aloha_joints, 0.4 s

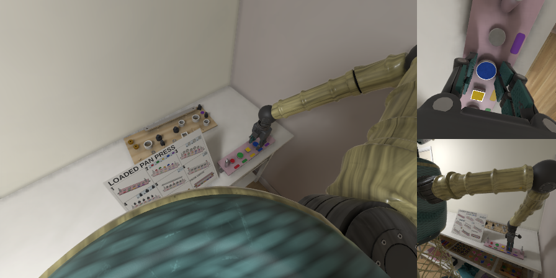R joints 115 64 20 114 -101 -42 -59, 547 -473 41, 1 0 -100, -96 -29 -1, 44. Torso joints 833. Base. Head -20 54. Camera 119 -26 852, 55 -20 -81, -34 -94 0
[2.003, 1.117, 0.351, 1.981, -1.756, -0.739, -1.032, 0.39, 0.833, 0.000, 0.000, 0.000, -0.351, 0.948]

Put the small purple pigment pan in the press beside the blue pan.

[2.015, 1.061, 0.377, 1.962, -1.685, -0.753, -1.149, 0.39, 0.833, 0.000, 0.000, 0.000, -0.353, 0.947]
